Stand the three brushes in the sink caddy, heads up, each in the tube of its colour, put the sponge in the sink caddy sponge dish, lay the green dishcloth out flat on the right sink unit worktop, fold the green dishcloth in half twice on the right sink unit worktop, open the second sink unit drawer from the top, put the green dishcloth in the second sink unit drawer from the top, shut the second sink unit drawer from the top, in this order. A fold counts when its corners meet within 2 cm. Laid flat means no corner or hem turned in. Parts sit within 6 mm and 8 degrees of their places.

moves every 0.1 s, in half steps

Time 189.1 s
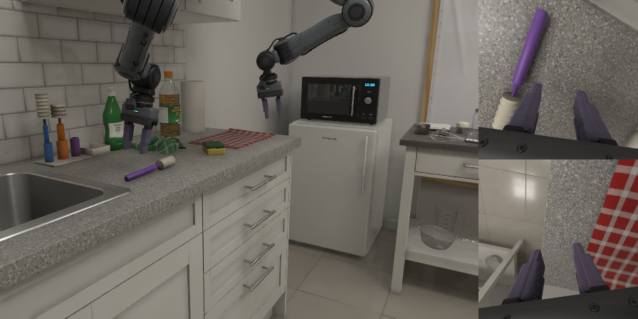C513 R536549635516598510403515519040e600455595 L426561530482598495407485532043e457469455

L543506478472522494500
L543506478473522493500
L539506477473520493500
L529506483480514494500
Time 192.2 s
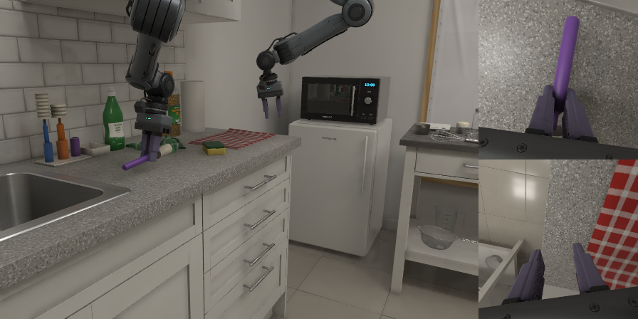C513 R536549635516598510403515519040e599455595 L435564526485597481411496546016e459474461

L464462526524480507500
L461472529527478507500
L463478531530478508500
L464480529530478508500
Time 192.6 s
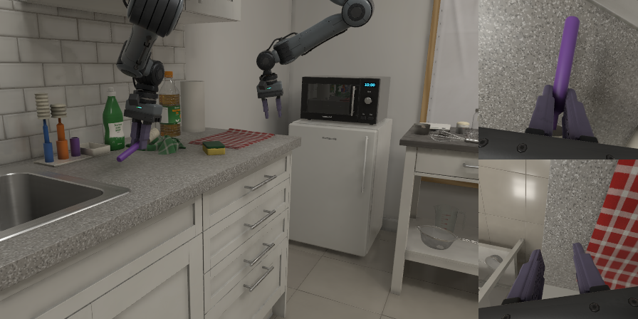C513 R536549635516598509403514519040e599455595 L425557533481598500405482526016e457469455

L463480528530478508500
L464480529530478508500
L464480526528480509500
L466480525528480509500
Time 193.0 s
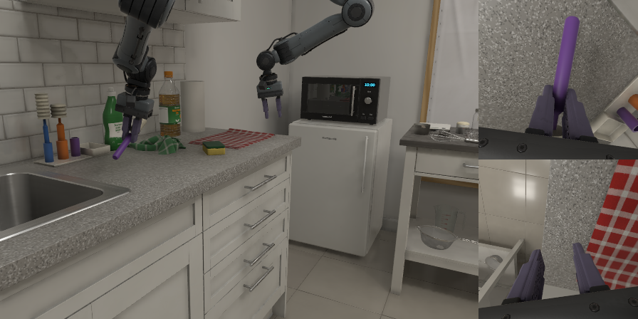C513 R536549635516598510403514519040e599455595 L417553539474595517404472505016e456466450

L466480525530478508500
L466480525530478508500
L466480525530478508500
L466478525530478508500
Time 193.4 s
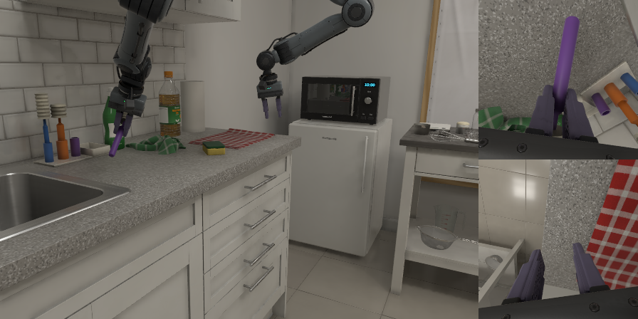C513 R536549635516598510403515519040e599455595 L410548545464588532407469482016e457465449

L466478525528478509500e507500496
L467480524528478509500
L467480524530478508500
L466478522530478508500
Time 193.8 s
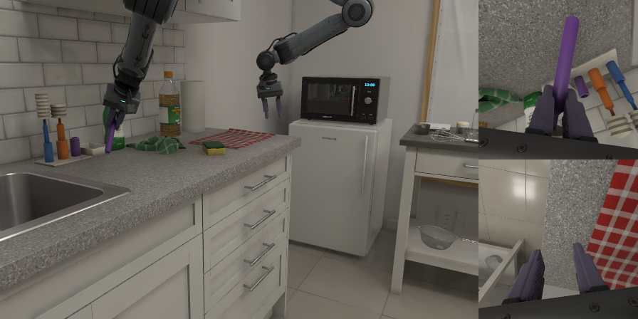C513 R536549635516598510403515519040e599455595 L403544550454578542412469463016e459466449

L464478523528478509500
L464478523528478509500
L466478522530478508500
L463476522530478508500
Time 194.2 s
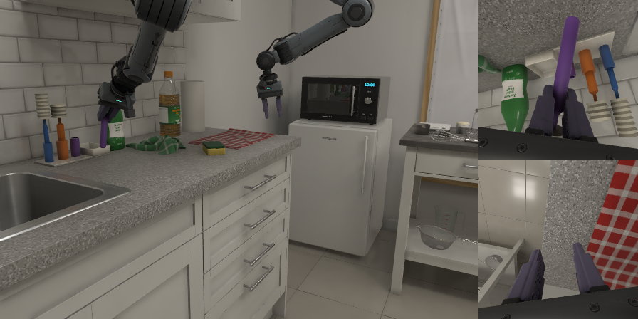C513 R536549635517598510403515519040e599455595 L395539555442565550422475442016e464470452

L463476522527478507500
L461476523527478507500
L460474525528478509500
L456474526530478508500
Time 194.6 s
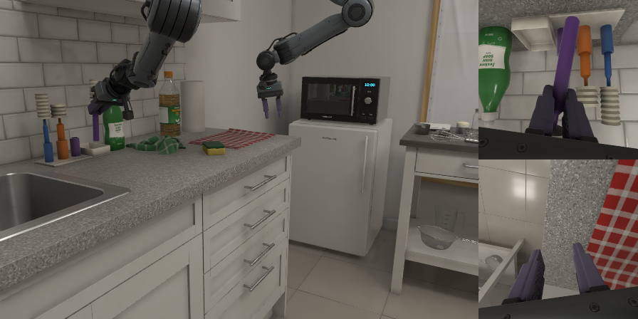C513 R536549635516598510403515519040e600455595 L386534560430550551435485426016e467475460

L450476529528478506500
L443480533524480507500
L437484536520484506500
L437492536514490503500
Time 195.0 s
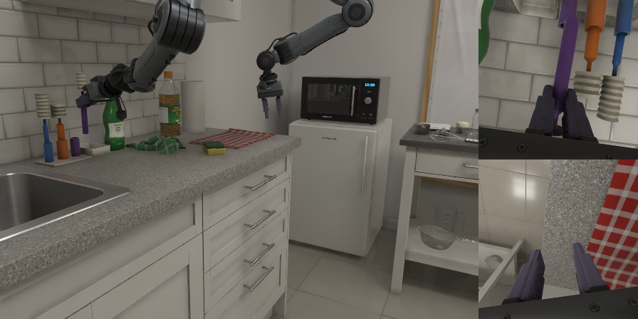C513 R536549635517598510403515519040e600455595 L374530567421537548447498415016e467480472

L441500534508494503500
L456502526
L471502517
L486502505
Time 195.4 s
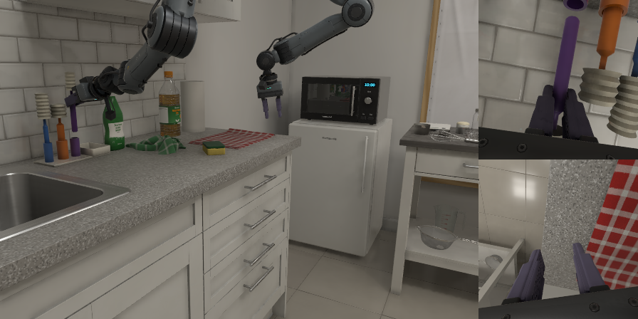C513 R536549635516598510403514519040e600455595 L364530573419534547450500414016e462481482

hold
hold
hold
hold
L499506501
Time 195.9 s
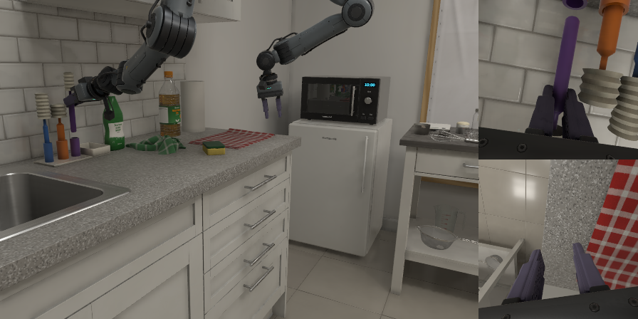C513 R536549635516598510403515519040e599455595 L363530573419534547450500414016e462481482

L499514501e491498506
L500520503499500499500
L497524503
L499528501
